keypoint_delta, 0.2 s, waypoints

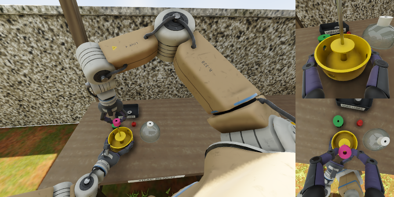R -150 360 325, -4 98 20, 98 0 19, 27, tips 0 -22 145, 0 22 146. L -148 505 313, 23 29 93, 97 0 -24, 126, tips 0 67 147, 0 -75 146. Base. Head -41 35. Camera 541, 0 58 82, 100 0 0

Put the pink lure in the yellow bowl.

R500504500514501504485501498t500510497i500485495 L500500500485500503515500496t500483503i500525507
